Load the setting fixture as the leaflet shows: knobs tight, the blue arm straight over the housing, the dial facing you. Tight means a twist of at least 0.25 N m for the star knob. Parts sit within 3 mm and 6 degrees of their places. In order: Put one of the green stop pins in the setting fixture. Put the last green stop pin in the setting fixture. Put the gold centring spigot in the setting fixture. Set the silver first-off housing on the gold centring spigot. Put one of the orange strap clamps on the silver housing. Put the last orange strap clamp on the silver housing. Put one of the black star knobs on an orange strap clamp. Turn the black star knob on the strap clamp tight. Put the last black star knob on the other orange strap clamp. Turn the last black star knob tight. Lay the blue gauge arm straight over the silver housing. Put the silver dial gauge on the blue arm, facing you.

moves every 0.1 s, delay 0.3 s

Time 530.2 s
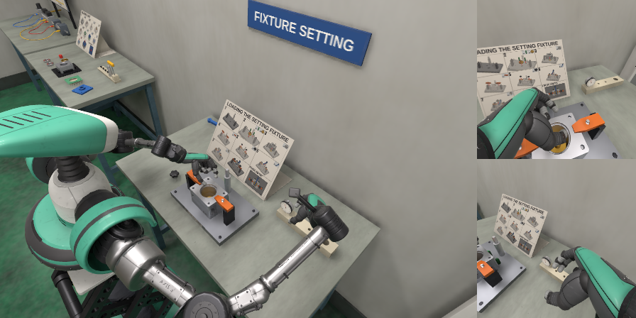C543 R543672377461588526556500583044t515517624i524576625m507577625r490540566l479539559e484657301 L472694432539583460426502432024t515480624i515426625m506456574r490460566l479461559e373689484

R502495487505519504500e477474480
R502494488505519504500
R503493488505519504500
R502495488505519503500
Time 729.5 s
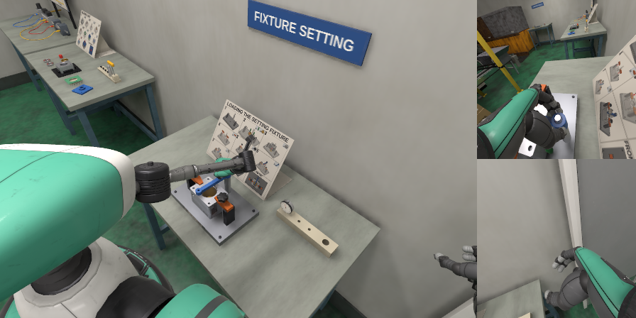C543 R605626319490565575599500514044t515517624i524576625m507577625r490540566l479539559e530592215 L488702449508592539596503471023t515475624i524437625m507436625r490457556l478458551e441636377

L499500501
L499500501
hold
L499500500500500500500
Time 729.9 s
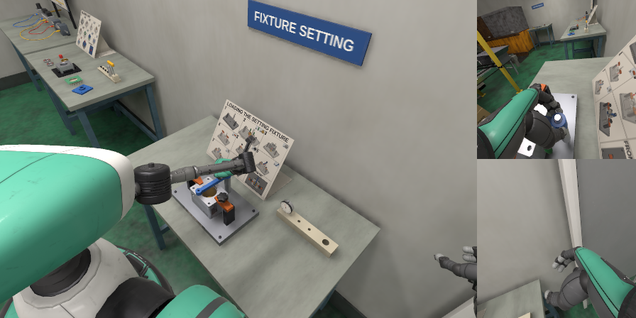C543 R605626319490565575599500514044t515517624i524576625m507577625r490540566l479539559e530592215 L488702449508592539596503471023t515475624i524437625m507436625r490457556l478458551e443635376

hold
Lt504467487
L499501501500498499500
L499500500501497499500
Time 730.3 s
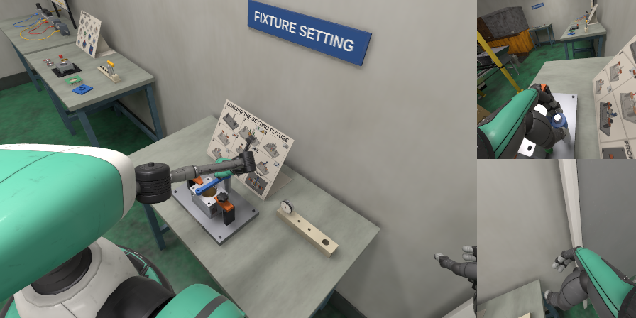C543 R606626319490565575599500514044t515517624i524576625m507577625r490540566l479539559e530592215 L488702449508592539596503471024t515475624i524437625m507436625r490457556l478458551e442636376

L498500500501497500500
hold
L498500500
hold
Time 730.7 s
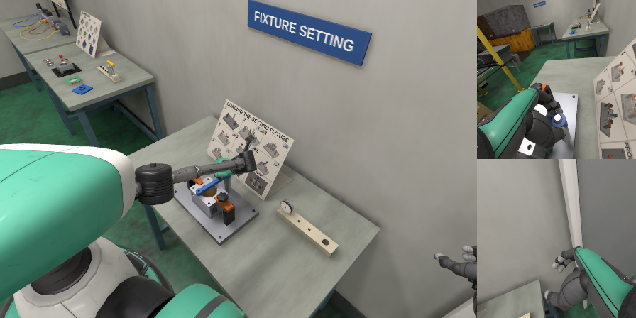C543 R605626319490565575599500514044t515517624i524576625m507577625r490540566l479539559e530592215 L488702449508592539596503474024t515475624i524437625m507436625r490457556l478458551e444634374

hold
L499499500500500500500t505466487
hold
hold
hold
